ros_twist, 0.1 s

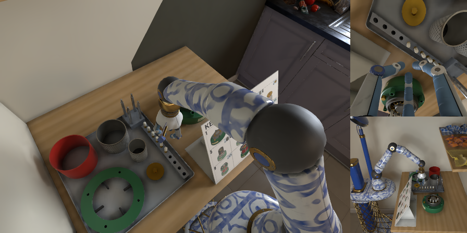R 530 37 976, 0 0 -100, 100 9 0, 20, tips 0 -18 146, 16 9 146, -16 9 146. Base. Camera 264 264 1636, 39 -37 -84, -62 -78 5

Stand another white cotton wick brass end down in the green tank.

twist: {linear: {x: -0.060, y: 0.085, z: -0.098}, angular: {x: 0.03, y: -0.01, z: 0.14}}
gripper: {position: 0.019}
thumb: {thumb_x: 0.000, thumb_y: 0.000, thumb_z: 0.000}
index: {index_x: 0.000, index_y: 0.000, index_z: 0.000}
middle: {middle_x: 0.000, middle_y: 0.000, middle_z: 0.000}
cmd_vel: {linear: {x: 0.000, y: 0.000}, angular: {z: 0.00}}
